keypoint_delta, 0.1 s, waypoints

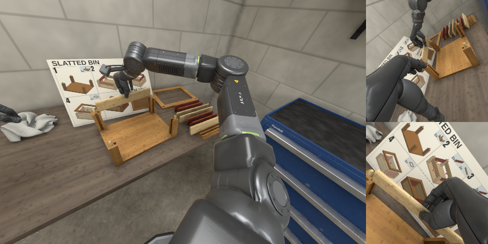R -233 309 513, -3 100 9, -78 -8 63, 2, tips 15 36 124, 19 54 125, 3 52 122, -12 51 122, -28 53 109. L -423 264 189, 20 94 29, -53 35 -77, 96, tips 15 12 123, 21 -106 124, 4 -106 125, -13 -107 122, -28 -104 102. Base. Head -54 36. Camera 477, 8 65 75, 99 -13 0

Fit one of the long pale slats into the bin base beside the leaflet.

R497501502500500496508502492t499532484i501479489m502491495r500496499l500501500 L500500500 B500500500 E501500
